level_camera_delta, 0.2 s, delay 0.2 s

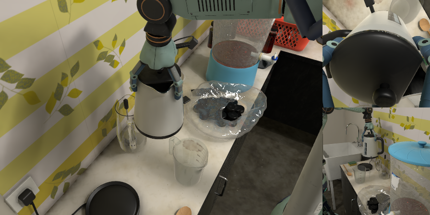R -8 478 584, -1 99 16, -22 15 -96, 116, tips 0 -63 147, 60 36 147, -56 34 147. Camera 891, 0 70 71, 100 0 0

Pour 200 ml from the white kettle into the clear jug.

R526497567511532501485t500532498i451471492m549474491
